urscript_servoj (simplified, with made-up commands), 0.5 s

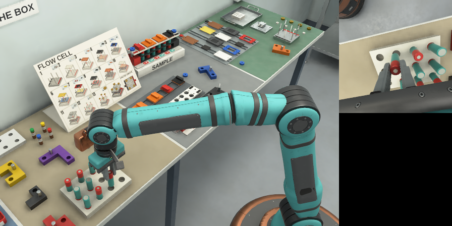R joints -61 14 87 0 79 44, 413 648 101, 0 0 -100, -30 95 0, 20. Camera -273 859 1030, 62 -39 -68, -51 -86 3
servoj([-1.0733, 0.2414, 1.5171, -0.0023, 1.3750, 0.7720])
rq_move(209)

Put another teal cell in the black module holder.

servoj([-0.9487, 0.1294, 1.5431, -0.0014, 1.4618, 0.6470])
rq_move(228)
